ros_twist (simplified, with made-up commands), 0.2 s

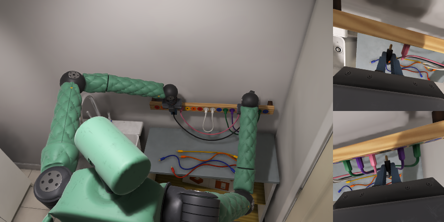R 855 -402 277, 34 3 -94, 7 -100 0, 14. L 829 15 278, 17 1 -99, 7 -100 0, 14. Camera -262 -316 1534, 64 22 -73, 21 -97 -11

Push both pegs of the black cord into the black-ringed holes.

right_twist: {linear: {x: 0.000, y: 0.000, z: 0.000}, angular: {x: 0.00, y: 0.00, z: 0.00}}
right_gripper: {position: 0.000}
left_twist: {linear: {x: 0.000, y: 0.000, z: 0.000}, angular: {x: 0.00, y: 0.00, z: 0.00}}
left_gripper: {position: 0.000}
